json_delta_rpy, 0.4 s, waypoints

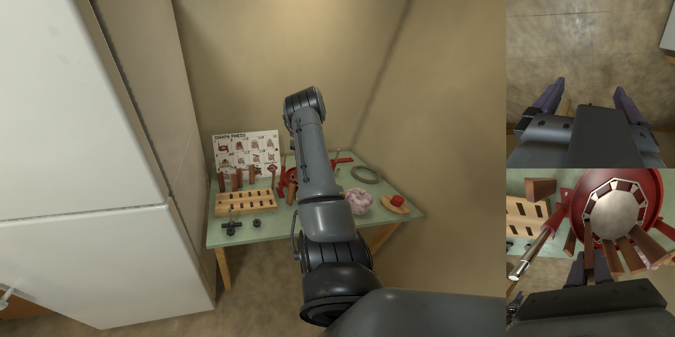R -16 -807 974, -12 21 -97, -86 -52 -1, 17. L 350 160 692, 0 0 -100, 0 -100 0, 94. Base. Head -85 37. Camera 167 -86 1465, 6 -80 -60, -100 -8 0

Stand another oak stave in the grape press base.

{"right": {"position": {"x": -0.4, "y": -0.1, "z": -7.0}, "rotation": {"roll": -0.2, "pitch": 0.0, "yaw": -0.1}, "grip": 0.00}, "left": {"position": {"x": -0.6, "y": -0.6, "z": 0.0}}, "base": {"forward": -0.1, "left": -0.1, "turn_left": 0.0}, "head": {"pan": 0.1, "tilt": 0.0}}
